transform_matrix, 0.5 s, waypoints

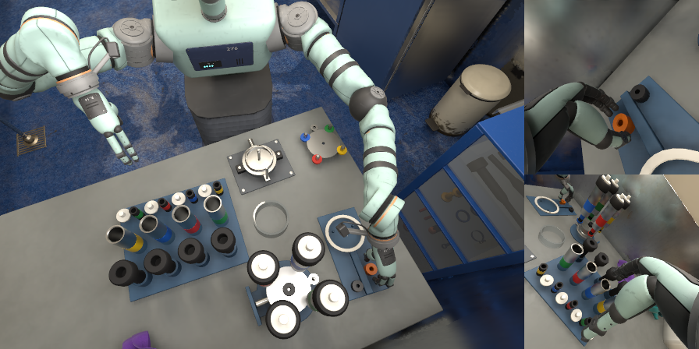R 500 -199 1081, -1 1 -100, 94 34 0, 81, tips 13 -10 103, 18 89 104, 3 90 105. L 787 314 835, 0 0 -100, -96 -26 0, 35, tips 13 -15 105, 20 -63 105, 5 -63 105. Base. Camera 845 50 1578, -42 3 -91, 12 99 -2
right matrix: -0.344 0.939 -0.006 0.500 0.939 0.344 0.006 -0.199 0.007 -0.004 -1.000 1.081; gripper: 0.081; thumb: 0.013 -0.010 0.103; index: 0.018 0.089 0.104; middle: 0.003 0.090 0.105
left matrix: 0.265 -0.964 0.000 0.787 -0.964 -0.265 0.001 0.314 -0.001 -0.001 -1.000 0.835; gripper: 0.035; thumb: 0.013 -0.015 0.105; index: 0.020 -0.063 0.105; middle: 0.005 -0.063 0.105
base: 0.000 0.000 0.000

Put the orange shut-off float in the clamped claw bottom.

right matrix: -0.344 0.939 -0.006 0.500 0.939 0.344 0.006 -0.198 0.007 -0.004 -1.000 1.082
left matrix: 0.256 -0.967 0.002 0.786 -0.967 -0.256 0.002 0.314 -0.001 -0.002 -1.000 0.823; gripper: 0.009; thumb: 0.013 -0.022 0.105; index: 0.020 -0.053 0.105; middle: 0.005 -0.054 0.105
